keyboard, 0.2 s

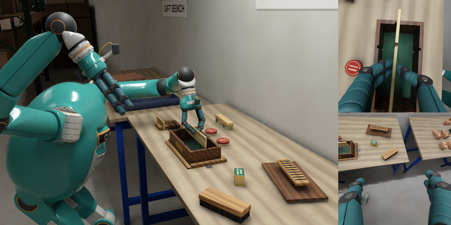R -126 234 822, 57 82 -1, 17 -14 -98, 126, tips 0 -75 146, 12 74 147, -12 74 147. L 90 501 1298, 13 94 -32, -95 2 -32, 0, tips 0 8 145, 12 -8 146, -12 -8 146. Base. Camera 594, -1 31 95, 100 4 0

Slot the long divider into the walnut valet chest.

L> d1 f2
